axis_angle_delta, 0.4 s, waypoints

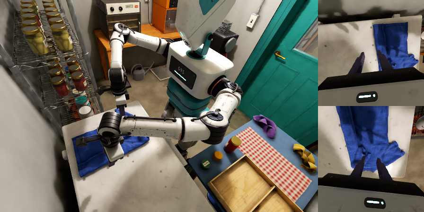R 475 -47 988, 3 10 -99, -26 -96 -10, 44. L 624 162 1033, 14 -14 -98, -1 -99 14, 50. Base. Camera 634 464 1646, -42 -53 -73, -83 54 9

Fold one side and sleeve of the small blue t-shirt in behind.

right position: -1.4 2.4 -4.3; rotation: -0.46 0.18 -0.87 9.7; gripper: 3.9
left position: 0.0 0.0 0.0
base: 0.0 0.0 0.0
